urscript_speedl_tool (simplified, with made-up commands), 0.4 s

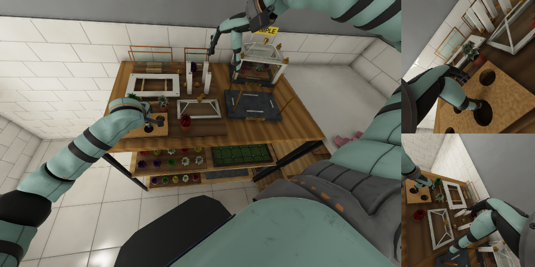R 81 204 372, 1 100 0, -67 1 74, 81, tips 13 -10 103, 18 89 104, 3 90 105. L -168 459 352, -1 99 11, 14 11 -98, 48, tips 13 -10 105, 20 -70 105, 6 -70 105. Base. Head -31 49. Camera 491, 8 84 54, 100 -9 0

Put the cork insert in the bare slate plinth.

right: speedl(in_tool([0.000, 0.000, 0.000, 0.00, 0.00, 0.00]), a=5)
right: rq_move(0)
right: set_thumb([0.000, 0.000, 0.000])
right: set_index([0.000, 0.000, 0.000])
right: set_middle([0.000, 0.000, 0.000])
left: speedl(in_tool([-0.077, 0.014, -0.118, -0.05, -0.04, -0.25]), a=5)
left: rq_move(150)
left: set_thumb([-0.002, 0.010, 0.005])
left: set_index([0.000, -0.007, 0.001])
left: set_middle([-0.002, -0.007, 0.004])
set_base([0.000, 0.000, 0.000])
set_head([0.00, 0.00])
